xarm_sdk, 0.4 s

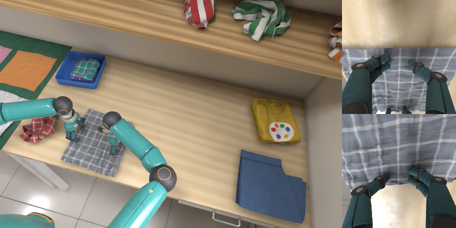R 548 -109 806, -1 2 -100, 100 -5 -2, 39, tips 0 -29 146, 12 28 147, -12 28 147. L 561 96 805, -1 -1 -100, 100 -8 -1, 39, tips 0 29 146, 12 -27 147, -12 -27 147. Base. Camera 143 -402 1842, 53 8 -84, 25 -97 6
right.set_servo_cartesian([547.8, -108.6, 805.7, -179.1, -0.8, 86.9])
right.set_gripper_position(264)
right.move_thumb(0.0, -28.7, 145.8)
right.move_index(11.5, 27.5, 146.9)
right.move_middle(-11.5, 27.6, 146.8)
left.set_servo_cartesian([561.0, 95.6, 805.4, -179.7, 0.6, 85.6])
left.set_gripper_position(261)
left.move_thumb(0.0, 28.6, 145.7)
left.move_index(11.5, -27.2, 147.0)
left.move_middle(-11.5, -27.2, 147.0)
base.move(0.0, 0.0, 0.0)

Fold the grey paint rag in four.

right.set_servo_cartesian([547.8, -108.5, 802.4, -179.2, -0.8, 86.9])
right.set_gripper_position(263)
right.move_thumb(0.0, -28.8, 145.8)
right.move_index(11.5, 27.7, 146.9)
right.move_middle(-11.5, 27.0, 146.7)
left.set_servo_cartesian([561.4, 95.5, 802.4, -179.7, 0.6, 85.6])
left.set_gripper_position(259)
left.move_thumb(0.0, 28.8, 145.7)
left.move_index(11.5, -27.3, 147.0)
left.move_middle(-11.5, -26.6, 147.0)
